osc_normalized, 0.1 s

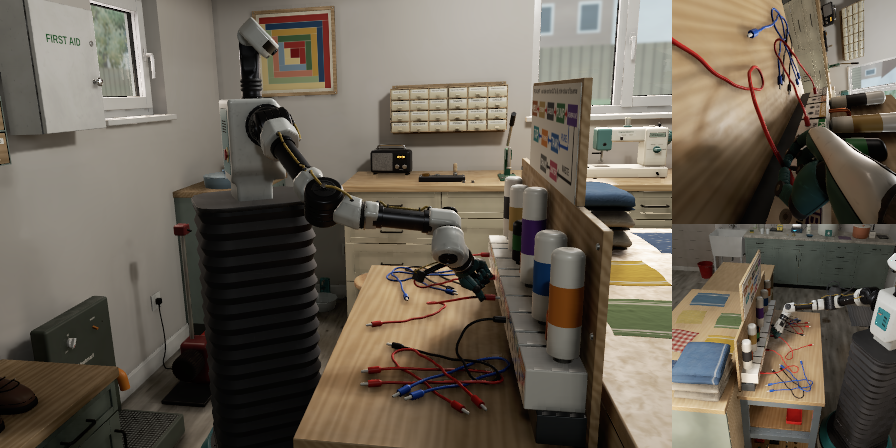R 442 -594 76, 51 -26 -82, 45 89 0, 0, tips 18 42 106, 19 57 107, 6 45 63, -10 44 55, -22 42 50. Base. Camera -333 -1757 593, 31 93 -22, 95 -32 -4

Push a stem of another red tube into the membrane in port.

[0.004, -0.006, 0.000, 0.000, 0.000, 0.000, 1.00, 0.007, 0.025, -0.025, 0.008, -0.019, -0.019, 0.000, 0.000, 0.000, 0.000, 0.000, 0.000, 0.000, 0.000, 0.000, 0.000, 0.000, 0.000]
